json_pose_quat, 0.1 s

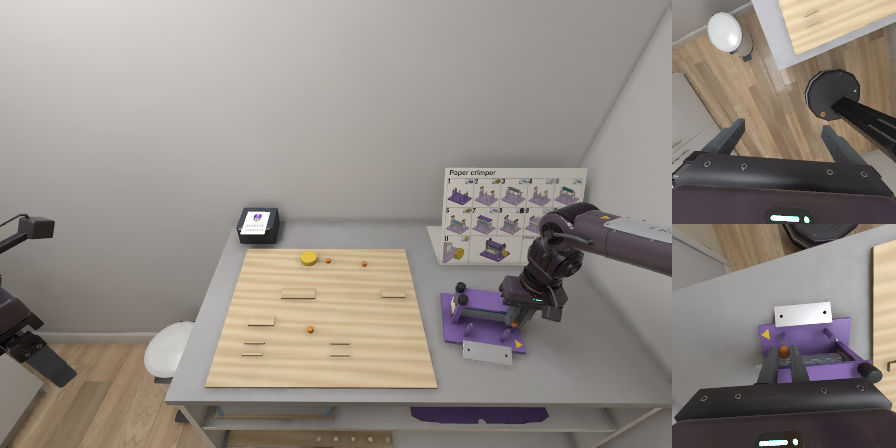R 398 -553 102, 0 0 -100, 48 88 0, 15. L 453 270 351, 0 0 -100, -71 -70 0, 110. Base. Camera 136 -29 737, 73 -25 -64, -32 -95 0
{"right": {"position": [0.398, -0.553, 0.102], "rotation": [0.003, -0.249, -0.968, -0.002], "gripper": 0.015}, "left": {"position": [0.453, 0.270, 0.351], "rotation": [0.002, 0.922, -0.388, -0.002], "gripper": 0.110}, "base": [0.000, 0.000, 0.000]}

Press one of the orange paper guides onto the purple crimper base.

{"right": {"position": [0.398, -0.553, 0.100], "gripper": 0.008}}
